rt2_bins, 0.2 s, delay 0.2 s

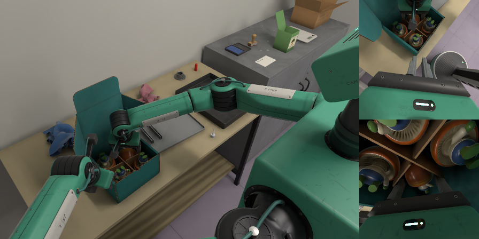R 675 114 67, 17 -14 -97, 71 71 2, 81. L 514 285 215, 27 -46 -85, -86 -51 0, 14. Base. Camera 31 467 906, 52 -52 -68, -68 -74 4

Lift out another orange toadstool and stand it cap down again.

0 128 127 126 128 128 128 66 128 128 128 128 128 128 222 128 128 128
